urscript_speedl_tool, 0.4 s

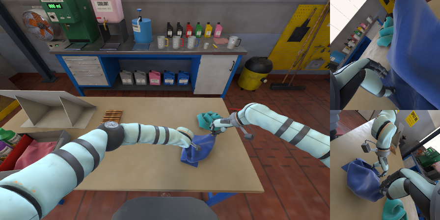R 248 527 343, 1 100 0, -91 1 42, 0, tips 12 39 103, 18 45 105, 3 43 104. L 116 641 371, -1 100 0, -31 0 -95, 34, tips 13 -16 105, 18 -62 105, 3 -62 105. Base. Head 0 45. Camera 1504, 0 72 69, 100 0 0

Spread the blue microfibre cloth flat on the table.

speedl(in_tool([0.000, 0.000, 0.000, 0.00, 0.00, 0.00]), a=5) # right
rq_move(255) # right
set_thumb([0.000, 0.000, 0.000]) # right
set_index([0.000, 0.000, 0.000]) # right
set_middle([0.000, 0.000, 0.000]) # right
speedl(in_tool([0.000, 0.002, 0.005, 0.00, 0.00, 0.00]), a=5) # left
rq_move(205) # left
set_thumb([0.004, -0.040, -0.009]) # left
set_index([0.000, 0.029, -0.005]) # left
set_middle([0.000, 0.014, -0.004]) # left
set_base([0.000, 0.000, 0.000])
set_head([0.00, 0.00])
